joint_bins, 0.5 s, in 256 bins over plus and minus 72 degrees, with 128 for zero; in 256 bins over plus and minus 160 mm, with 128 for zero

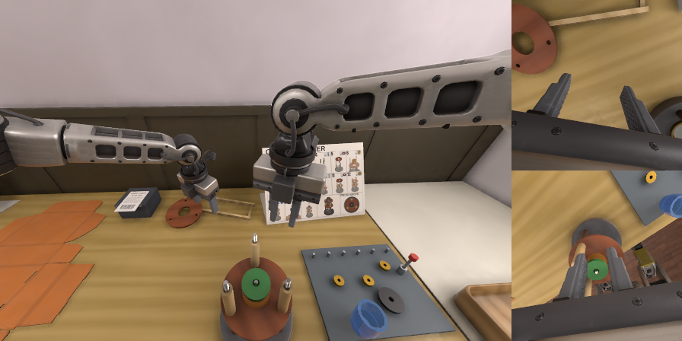R joints 116 12 -102 100 -65 80 -87, 368 16 288, -1 0 -100, -17 -99 0, 27. L joints 107 51 -120 100 -88 66 27, 483 260 163, 14 0 -99, -35 -94 -5, 67. Torso joints 456. Base. Camera 127 19 550, 82 18 -54, 21 -98 0

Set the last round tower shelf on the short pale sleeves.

117 154 119 132 113 126 89 79 127 130 128 124 129 128 122 154 129 128 128 128
